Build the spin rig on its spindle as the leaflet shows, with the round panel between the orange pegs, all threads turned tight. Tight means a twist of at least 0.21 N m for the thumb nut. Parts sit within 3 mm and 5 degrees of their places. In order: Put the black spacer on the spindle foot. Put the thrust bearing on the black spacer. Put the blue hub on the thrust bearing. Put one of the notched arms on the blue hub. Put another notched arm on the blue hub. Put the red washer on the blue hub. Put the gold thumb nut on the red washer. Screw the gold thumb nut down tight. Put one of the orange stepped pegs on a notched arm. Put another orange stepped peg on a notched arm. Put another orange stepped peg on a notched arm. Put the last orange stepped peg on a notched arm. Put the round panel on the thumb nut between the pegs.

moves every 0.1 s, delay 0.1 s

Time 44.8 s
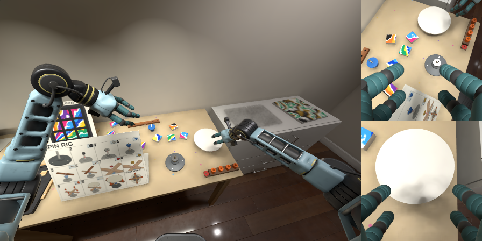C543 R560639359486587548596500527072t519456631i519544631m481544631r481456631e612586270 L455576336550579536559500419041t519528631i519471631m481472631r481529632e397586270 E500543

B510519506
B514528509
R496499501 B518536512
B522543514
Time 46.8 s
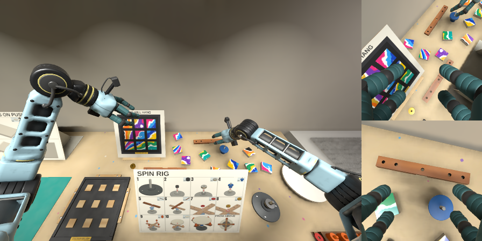C543 R561639359486587548596500527072t519456631i519544631m481544631r481456631e614586269 L455576335550579536559500419041t519528631i519471631m481472631r481529632e398586269 E500543

hold
hold
hold
hold
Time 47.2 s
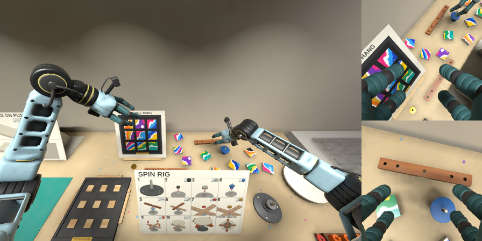C543 R560639359486587548596500527072t519456631i519544631m481544631r481456631e612586270 L454576336550579536559500419041t519528631i519471631m481472631r481529632e396586270 E500543

R505506501 L501514498499503501500t500502500i500499500m500499500r500501500
R514513503 L505528496498506503500
R524523505 L510546493497510506500t500501500
R529529507 L513558491496513508500m500499500
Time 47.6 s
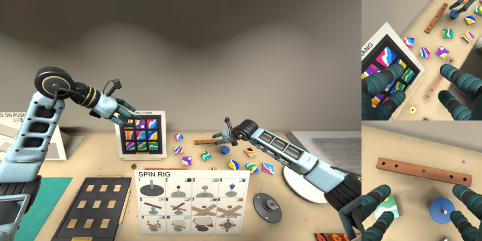C543 R562641360486587548596500527072t519456631i519544631m481544631r481456631e613586270 L455580335550580534557500418042t519529631i519471631m481471631r481529632e397587269 E500543

R526531506 L515566489495514509500e505518489
R520528504 L515570488495515509500e507519490
R511519502 L515571488496515509500e509519492
L515571488496515510500e510517494
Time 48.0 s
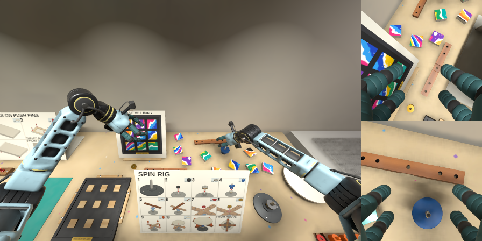C543 R571651362486587548596501528072t519456631i519544631m481544631r481456631e612588269 L460603332546586521542500409043t519529631i519471631m481471631r481530631e398594264 E500543

R502503499 L515571489497515510500e511516496
L514571489497515510500e513515497
L513571491498516510500
L511571491498516510500
